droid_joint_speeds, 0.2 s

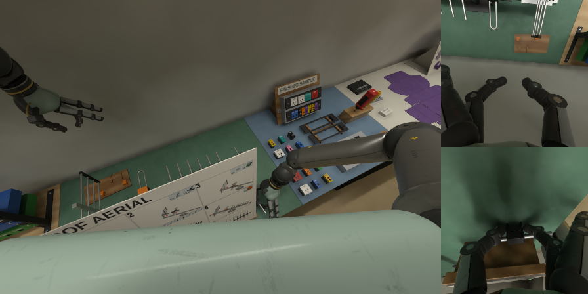R joints 64 46 -124 97 -35 -1 -74, 304 -207 21, -24 31 -92, -87 -49 6, 30, tips 0 -24 145, 23 101 131, 0 23 146, -23 103 129. L joints 128 64 -130 92 -84 15 44, 505 479 412, 0 0 -100, -35 94 0, 26, tips 0 22 145, 23 -102 129, 0 -21 146, -23 -103 129. Torso joints 936. Base. Camera 123 -3 847, 52 -4 -85, -7 -100 0

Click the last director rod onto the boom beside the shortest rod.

[0.00, 0.00, 0.00, -0.01, 0.00, 0.01, 0.00, 0.90, 0.000, -0.004, 0.000, 0.000, 0.000, 0.000, 0.000, -0.013, 0.001, 0.000, 0.000, 0.000, 0.00, 0.00, 0.00, -0.01, 0.00, 0.00, 0.00, 0.79, 0.000, 0.000, 0.000, 0.000, 0.000, 0.000, 0.000, 0.000, 0.000, 0.000, 0.000, 0.000, 0.000, 0.000, 0.000, 0.00]
